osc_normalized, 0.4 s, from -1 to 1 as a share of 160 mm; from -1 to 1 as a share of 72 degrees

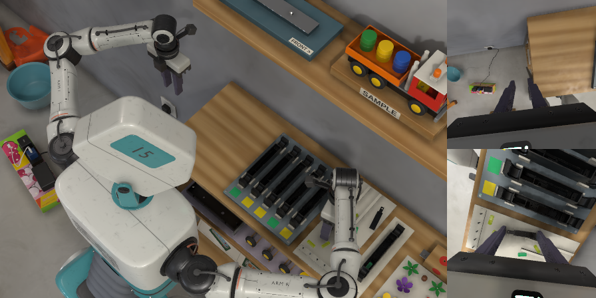R 473 -321 19, 0 0 -100, 97 24 0, 85. L 438 281 132, 0 0 -100, 3 -100 0, 35. Base. Camera -254 -656 1734, 35 37 -86, 70 -71 -2

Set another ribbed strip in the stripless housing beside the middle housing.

[0.000, 0.000, 0.000, 0.000, 0.000, 0.000, -0.15, 0.000, 0.000, 0.000, 0.000, 0.000, 0.000, 0.46, 0.000, 0.000, 0.000]
